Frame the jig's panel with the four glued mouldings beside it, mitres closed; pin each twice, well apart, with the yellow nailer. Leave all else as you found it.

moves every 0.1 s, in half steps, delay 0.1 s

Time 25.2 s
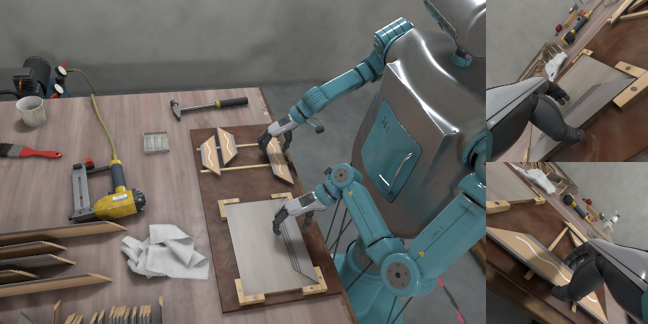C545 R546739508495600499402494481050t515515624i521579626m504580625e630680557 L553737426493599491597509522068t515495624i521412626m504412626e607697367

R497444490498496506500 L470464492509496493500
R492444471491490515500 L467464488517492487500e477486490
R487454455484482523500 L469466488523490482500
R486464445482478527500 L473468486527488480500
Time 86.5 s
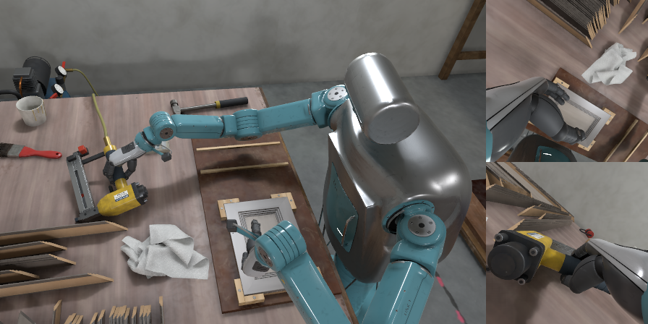C545 R424737462478595481410472468000t512543620i520557622m505554620e521714508 L520696384497544590511411544068t515495624i521412625m504412625e573693316

R512432503470490504500
R514442501470490502500i498488495m500497500
R512448503474490500500t504517492i497488495m500496499
R510456501478490500500t505518492i497487495
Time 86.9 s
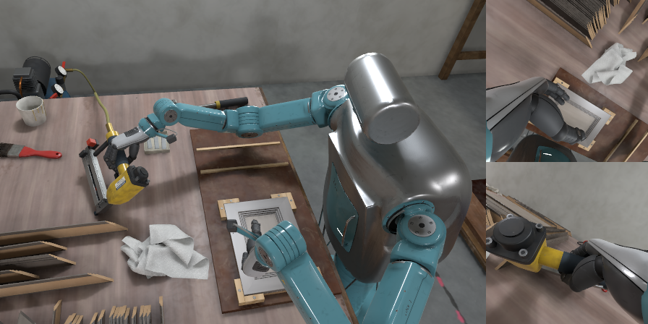C545 R426724462476588459413462469000t513546620i523552622m505555622e522715513 L520696384497544590511411544068t515495624i521412625m504412625e573693316

R508464501482494499500i499486494
R506476500488496499500
R504484500t506520491i500485493m500497499
hold
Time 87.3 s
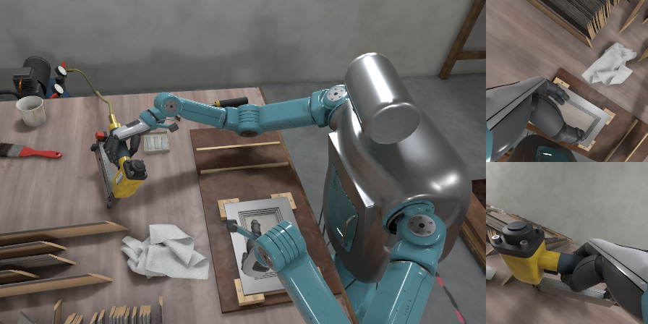C545 R427718461479582447414458470000t513545620i521552622m505553622e522714514 L520696384497544590511411544068t515495624i521412625m504412625e573693316

Ri498486494
Rm500496499
hold
hold
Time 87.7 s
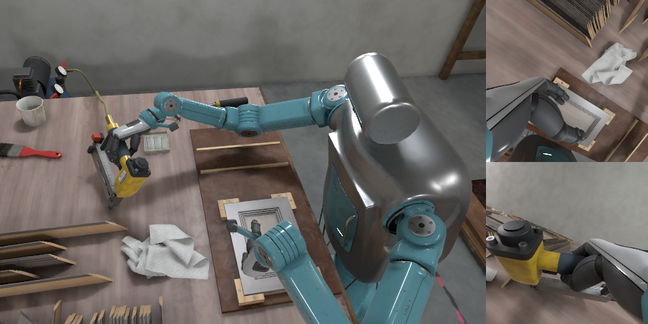C545 R428717461479582446414458469000t513545621i522552622m505553622e522714514 L520696384497544590511411544068t515495624i521412625m504412625e573693316

hold
R502494500t506521491i497486493
hold
R504494500
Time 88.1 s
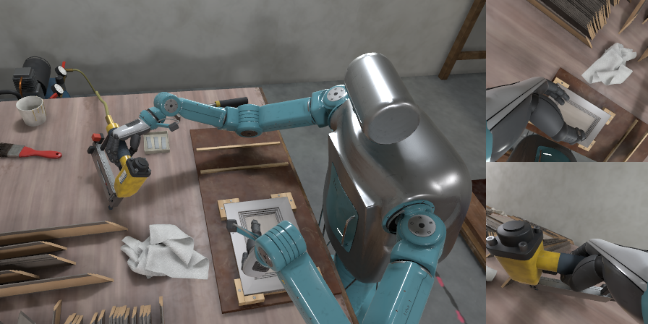C545 R427717461479582446414458469000t513545621i523551622m504552622e522714514 L520696384497544590511411544068t515495624i521412625m504412625e573693316

Rt506522490m500496498
hold
hold
Rt507521490m500495497 L502498500
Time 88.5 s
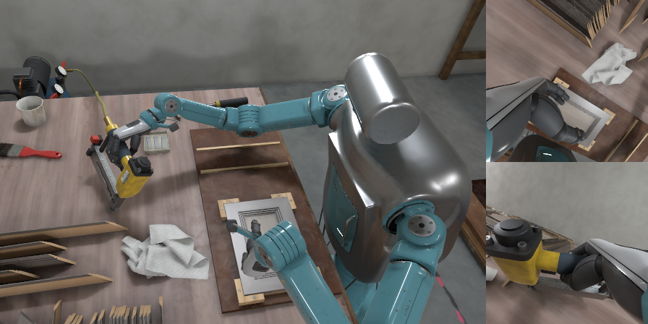C545 R428717461479582446414458470000t514545621i525550622m504552622e522715514 L520696384497544590511411544068t515495624i521412625m504412625e573693316

R502480500e500484504 L504490500e502492502
R504462500e504468498 L504472500e506476504
R506442502500500502500e507452490 L506456500500500502500e505460508
R506436500e507442484 L506446500e505454510
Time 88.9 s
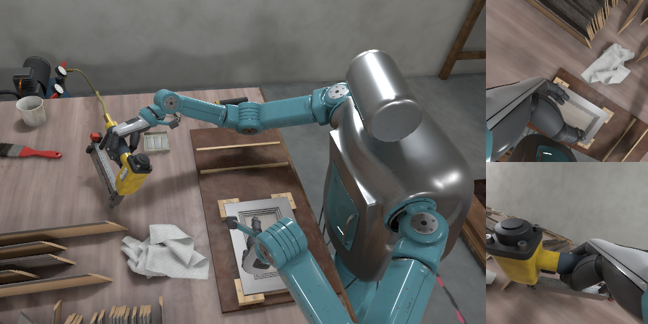C545 R428713461479582446415458470000t515545621i525550622m504551621e522712514 L520692384497544590511411544068t515495624i521412625m504412625e573690316

R502440500t507521490i495486493e507440484 L504446500e503454510
R502450500e507444486 L500456500e505456510
R502454500e507446486 L500460500e505458508
R502456500t509522489m501498499e507446486 L502460500e505460508
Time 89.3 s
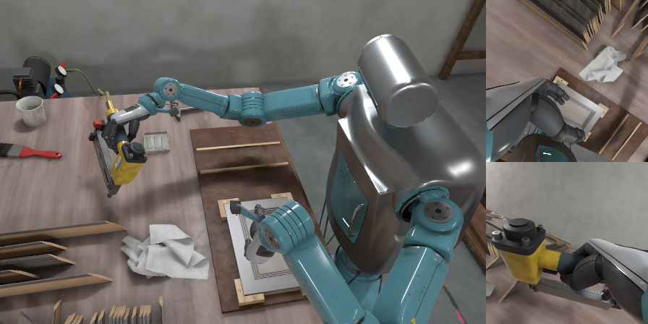C545 R428703461479582446415458469000t513545621i519552622m504551621e524700510 L520682384496544590511411544068t515495624i521412625m504412625e574681318

R500458500e507446486 L502464498e505464508
R500470500500500500500e509450485 L500476498e507470509
R500486500e507470486 L498492500500500498500e506484506
Le500494504
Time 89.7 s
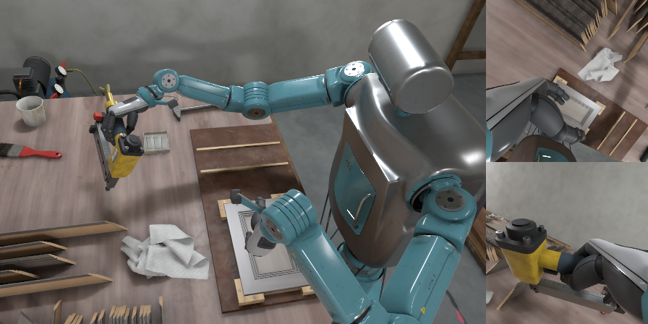C545 R428696461479581446415458469000t513544621i519552622m505551621e525689507 L520675384497544590511411544068t515495624i521412625m504412625e575673320

hold
hold
hold
hold
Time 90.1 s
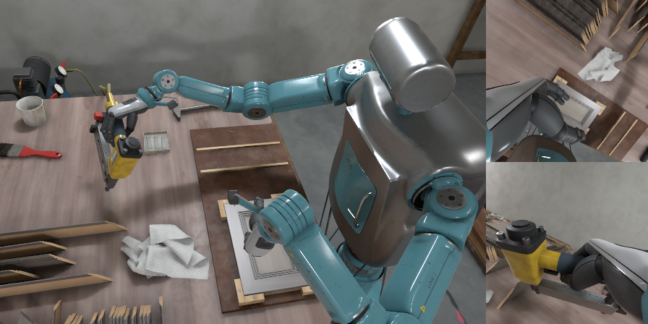C545 R427697461479582446415458469000t513544621i519552622m505551621e526688506 L520676384497544590510411544068t515495624i521412625m504412625e575673321

R502492502
hold
hold
hold
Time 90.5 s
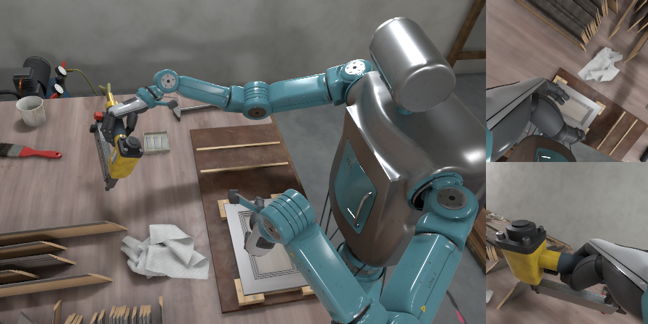C545 R427697461479582446415458469000t513544621i519552622m505551621e526688506 L520676384497544590510411544068t515495624i521412625m504412625e575673321

R528488498502492496500 L487510511506504498500t500502500i500498500m500498500e496504504
R554484496505482492500 L470524524514510497500e485504511
R579480492507474486500 L455536535521514493500
R593478491507468484500 L447542540525516492500
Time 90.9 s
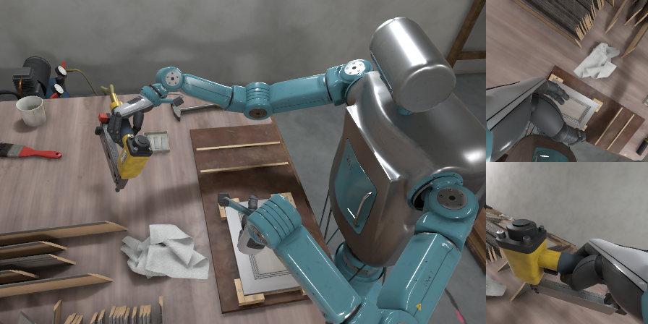C545 R435696460486583447416462462000t513544621i519552622m505551621e527690508 L516679387502538592510408538071t515496624i521410625m504410625e574673322

R601478487507464482500 L443548546527518492500
R603480489509464483500 L440548550526520494500
R603484487509464483500 L442548556526520494500
R603490487509464481500 L445546562527518492500
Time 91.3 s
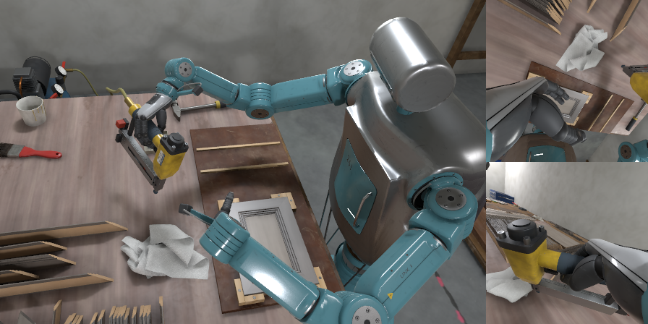C545 R456694457509587451424474441000t513544621i519552622m505551621e529693513 L504688398518519596508402518072t515497624i521410625m504410625e564679332

R603498487507464480500 L457544573525516492500
R603504487507464480500 L470538584520514495500
R603516487509464481500t508523490 L491524594512508497500
R601522487509464481500 L509512595506504498500
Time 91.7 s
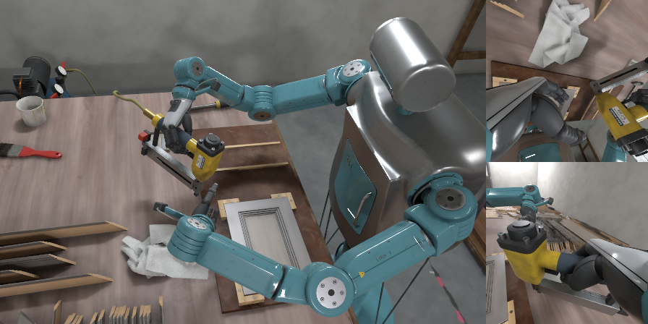C545 R478695454531586461438487422000t513544621i518552622m505551621e531697515 L496696414530502595504400501072t515497624i521410625m504410625e554683349

R589524486507468482500 L518504581
R573520489505474486500 L519500566
R555516492503480490500e509510509 L517498547
R536510495503484492500e505500518 L512498533
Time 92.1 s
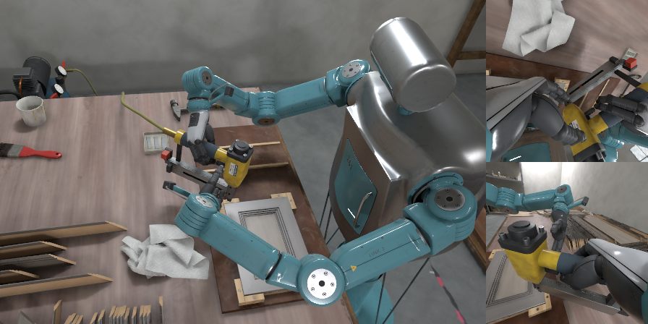C545 R496701451547584473454496411000t513544622i518552622m505551622e534702515 L500697430531500595503400499072t515497624i521410625m504410625e552687356

R518502497e499494514 L507500517
L504500506
hold
hold
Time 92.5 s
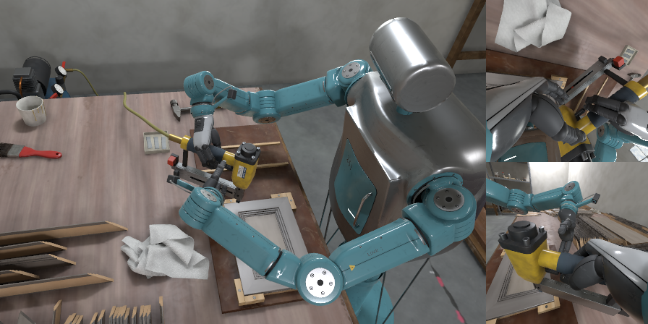C545 R500702451550583476459498409000t513544622i518552622m505551622e535702517 L501697433531500595503400499072t515497624i521410625m504410625e552688357

hold
hold
hold
L502498498
R502494502500498500500
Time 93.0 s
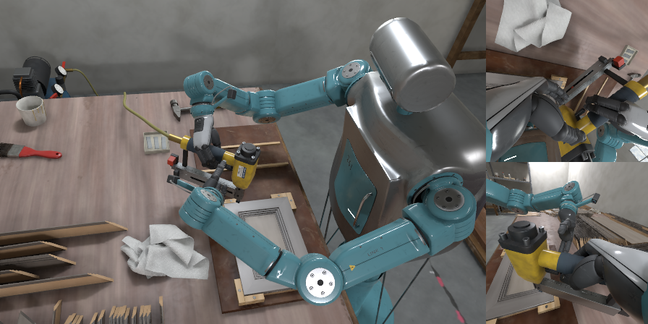C545 R500702451550583476459498409000t513544622i518552622m505551622e535702517 L501697433531500595503400499072t515497624i521410625m504410625e552688357

hold
hold
R500492500
hold
R500494498 L503500508t500499500i500501500
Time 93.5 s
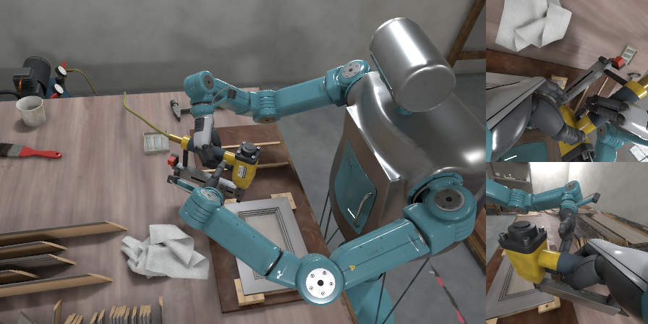C545 R500702451551583476459499409000t513544622i518552622m505551622e535702517 L501697433531500595503400499072t515497624i521410625m504410625e553688357

R500500498502496498500 L508504527t500492500i500506500m500503500
R498504498504494498500 L515510547t500499500i500501500m500500501e499506514
R498504498504494498500 L516512555t500491500i500506500m500504500
R500502498502494498500 L516508551t500501500i500499500m500501500
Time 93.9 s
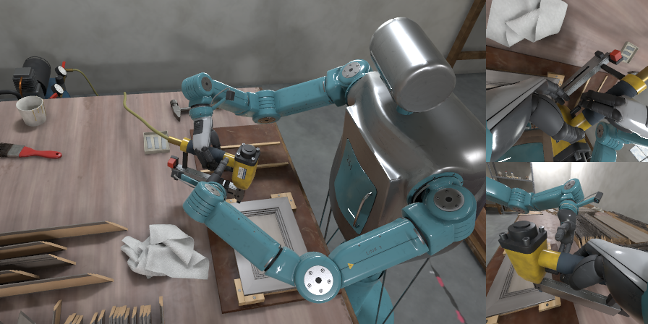C545 R500704451552583479461501408000t513544622i518552622m505551622e534701516 L503699440531500595503400499066t515493625i521413625m504411625e552689359

R500502498502496498500 L513506541t500501500
R500498498502496500500 L508504527
R500496498t507523489 L505502512
hold
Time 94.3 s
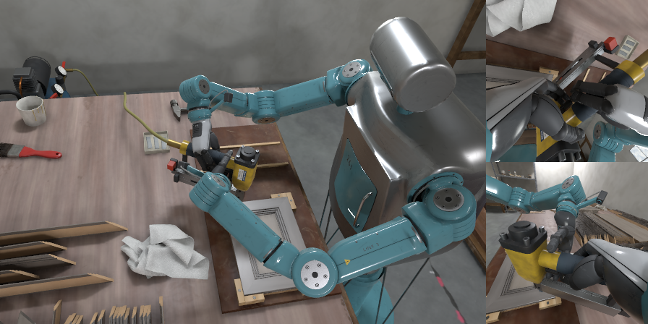C545 R500705451553582481463502407000t513544622i518552622m505551622e534701515 L506700447531500595503400499065t515493625i521413625m504413625e552691363

R500494500500500500500
L500500500
hold
Lt500499500i500502500m500502500
R500502500 L502508500t500497500i500503500m500501500
